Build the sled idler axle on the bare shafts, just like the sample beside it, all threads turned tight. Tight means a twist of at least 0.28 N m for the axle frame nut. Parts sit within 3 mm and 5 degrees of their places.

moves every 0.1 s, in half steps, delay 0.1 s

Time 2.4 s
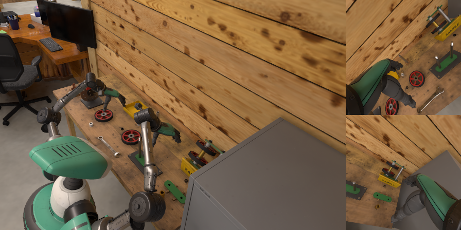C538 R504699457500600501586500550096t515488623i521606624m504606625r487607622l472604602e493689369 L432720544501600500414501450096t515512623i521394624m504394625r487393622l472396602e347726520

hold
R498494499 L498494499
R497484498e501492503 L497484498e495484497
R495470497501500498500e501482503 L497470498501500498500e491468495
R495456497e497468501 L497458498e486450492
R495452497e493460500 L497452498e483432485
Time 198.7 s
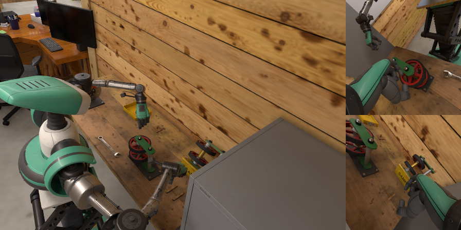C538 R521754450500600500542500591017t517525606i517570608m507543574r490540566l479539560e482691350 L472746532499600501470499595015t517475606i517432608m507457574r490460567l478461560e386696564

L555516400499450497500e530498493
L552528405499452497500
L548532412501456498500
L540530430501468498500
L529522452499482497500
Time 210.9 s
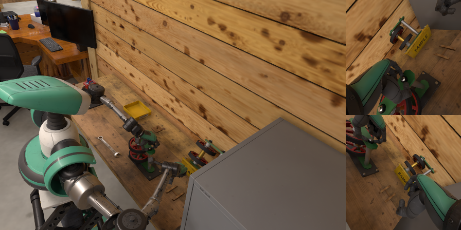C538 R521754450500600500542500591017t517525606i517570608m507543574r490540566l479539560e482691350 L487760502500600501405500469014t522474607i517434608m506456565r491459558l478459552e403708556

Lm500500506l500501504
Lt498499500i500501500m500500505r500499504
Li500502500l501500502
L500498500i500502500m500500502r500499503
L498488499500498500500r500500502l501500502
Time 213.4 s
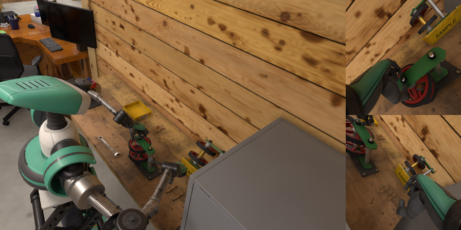C538 R521754450500600500542500591017t517525606i517570608m507543574r490540566l479539560e482691350 L470760522500600500415500447015t517475606i517432607m506457574r490460566l479461560e382705564

Lt501495500i501505500
hold
Li500505500
Lt500498500i500505500
Lt499503500
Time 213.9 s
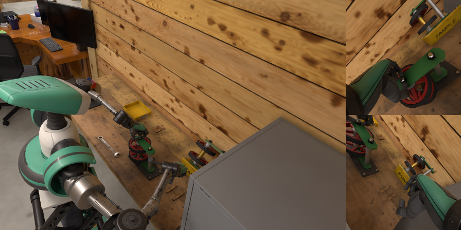C538 R521754450500600500542500591017t517525606i517570608m507543574r490540566l479539560e482691350 L471760522500600500415500447008t518470606i518438608m506457574r490460566l479461560e383705564

Lt500498499i501504499l500500499
Lt501487494i502512493m500500498r500500498l500500498
Lt503477488i505519486m500500497r500500497l501500497
Lt503476486i505522484m500500497r500500497
L498500499500502500500t504475485i506524483m500500497r500500497l501499497
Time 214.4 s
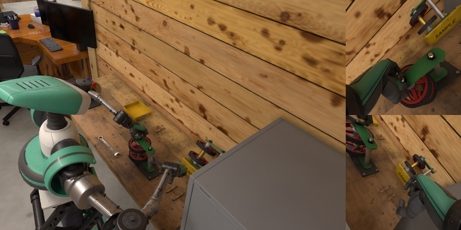C538 R521754450500600500542500591017t517525606i517570608m507543574r490540566l479539560e482691350 L471760522500600500415500447006t517469606i518439608m507457571r490460563l479461557e383705564

L499498497500514500500t503475485m500500497r500500497
L499500495500528500500m500500497r500500497l500500498
L500500493500534500500m500500497r500500497l500500498
L500500488500534500500
L499500486500536500500i506525481m500500497r500499497l500499498
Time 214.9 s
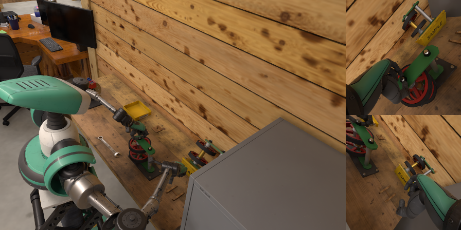C538 R521753451500600500542500591017t517525606i517570608m507543574r490540566l479539560e482691350 L471760522500600501406501466005t520468607i518439609m507457567r490460559l479460554e378703565

L498500485497536501500
L498500485497524501500
Lm500499498r499499499l500499498
hold
hold
L496500479500506500500t498476484i506526480m500499499r500498499
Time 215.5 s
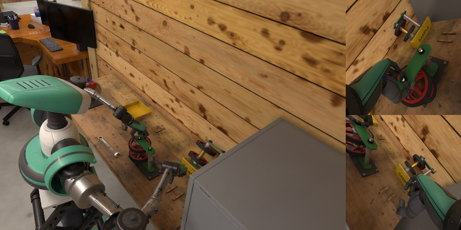C538 R521754451500600500542500591017t517525606i517570608m507543574r490540566l479539560e482691350 L471760522500600501402500480006t522468607i518438609m507456563r490458557l478458551e375702565

L496502476
L495502474
L493502473499508502500t500475484i506526481
hold
hold
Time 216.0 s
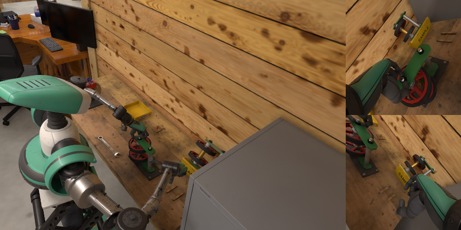C538 R521754451500600500542500591017t517525606i517570608m507543574r490540566l479539560e482691350 L470760522500600501402501482006t520467607i517437609m507455562r490457556l478458551e375702565

L495502474
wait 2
L494502471499508502500
L494502468499510502500
L493502465499512502500
L494502464499512502500
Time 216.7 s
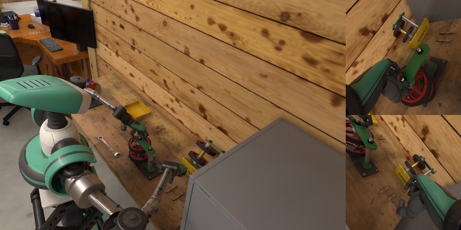C538 R521754451500600500542500591017t517525606i517570608m507543574r490540566l479539560e482691350 L470760521501600501401501484005t519465607i517436610m507455562r490457556l478458551e375702565

L493502473499510502500
Lt502485490i504518488
Li504518488
Lt498505504i500501503m500502512r500503510l501503509
Lt498503503i500502502
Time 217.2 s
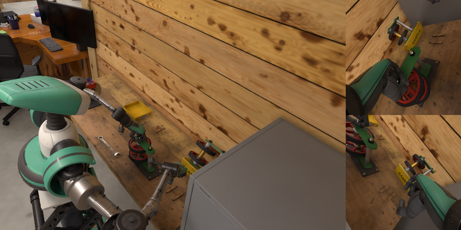C538 R521753450500600500542500591017t517525606i517570608m507543574r490540566l479539560e482691350 L469760517500600500401500490000t519458604i519448606m507456565r490458558l478459552e376703565

Lt498500503
Lt499501501i499497500m500500502l500500502
L498494499t500507501i499491500m500499501
L500486500t500513500i499486499
L500476500t500513500i499487500
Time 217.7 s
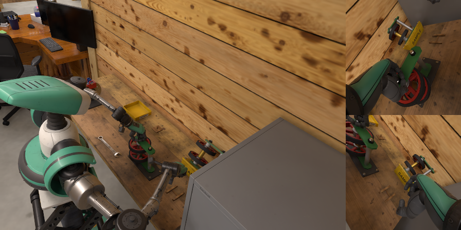C538 R521754450500600500542500591017t517525606i517570608m507543574r490540566l479539560e482691350 L470759517500600501401500490000t518464606i518442608m507457574r490460566l479461559e376702565

L500466500
L500462500i499497500
L500464500
L500476500
hold
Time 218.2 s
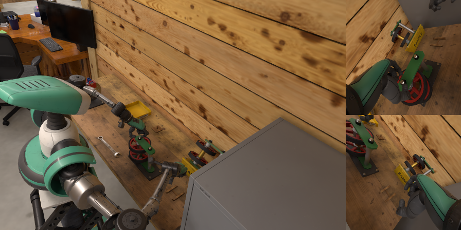C538 R521754450500600500542500591017t517525606i517570608m507543574r490540566l479539560e482691350 L470751517500600501401500490015t518474606i517432608m507456575r490460566l479461559e375700565

L500498500
hold
Lt499501500i500499500
L489494510t499506501i499494500
L476488525t499506500
L461480542
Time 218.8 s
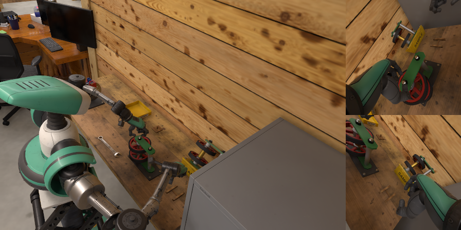C538 R521754450500600500542500591017t517525606i517570608m507543574r490540566l479539560e482691350 L468749518500600501401500490020t517478607i517428608m507456575r490460566l479461559e372699566

L448474555
L441470563
L439470566
L441470567
L443472564
